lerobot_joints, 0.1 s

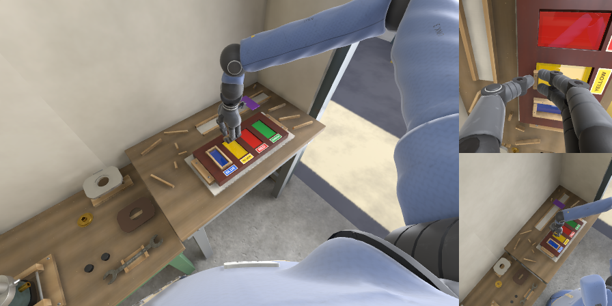R joints 99 36 -115 113 -64 -7 -41, 709 -144 83, 11 5 -99, -89 -44 -12, 5, tips 0 -14 176, 15 13 178, -15 14 178. Torso joints 796. Base. Head -13 53. Camera 130 -23 743, 58 -13 -80, -23 -97 0
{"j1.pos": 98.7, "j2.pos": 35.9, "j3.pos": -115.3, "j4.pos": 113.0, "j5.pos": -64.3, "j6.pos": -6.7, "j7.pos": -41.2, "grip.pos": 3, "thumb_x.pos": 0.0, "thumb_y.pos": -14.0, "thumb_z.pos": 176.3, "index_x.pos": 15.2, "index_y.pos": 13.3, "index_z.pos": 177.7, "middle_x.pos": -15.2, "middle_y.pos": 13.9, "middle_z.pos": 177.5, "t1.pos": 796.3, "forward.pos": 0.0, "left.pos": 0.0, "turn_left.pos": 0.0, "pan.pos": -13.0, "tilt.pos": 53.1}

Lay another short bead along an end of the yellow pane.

{"j1.pos": 98.7, "j2.pos": 35.6, "j3.pos": -115.4, "j4.pos": 113.1, "j5.pos": -64.6, "j6.pos": -7.3, "j7.pos": -40.4, "grip.pos": 0, "thumb_x.pos": 0.0, "thumb_y.pos": -5.1, "thumb_z.pos": 172.0, "index_x.pos": 15.2, "index_y.pos": 6.8, "index_z.pos": 175.3, "middle_x.pos": -15.2, "middle_y.pos": 8.2, "middle_z.pos": 175.5, "t1.pos": 796.3, "forward.pos": 0.0, "left.pos": 0.0, "turn_left.pos": 0.0, "pan.pos": -13.1, "tilt.pos": 52.9}
